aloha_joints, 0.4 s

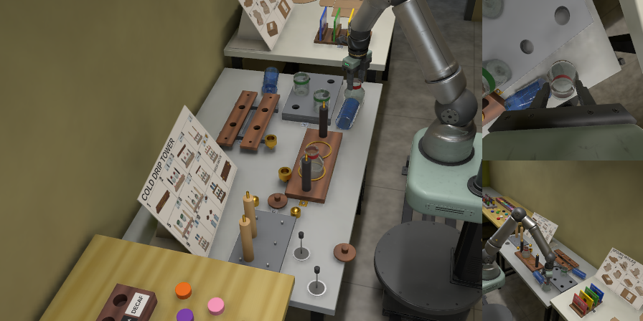R joints 15 29 -33 118 25 40 -35, 366 -301 87, 0 0 -100, -50 -86 0, 51. Torso joints 418. Camera 178 1348 1217, 28 -69 -67, -95 -30 -8
[0.265, 0.509, -0.582, 2.056, 0.436, 0.697, -0.602, 0.46, 0.418]

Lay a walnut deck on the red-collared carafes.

[0.257, 0.497, -0.591, 2.054, 0.425, 0.709, -0.593, 0.30, 0.418]
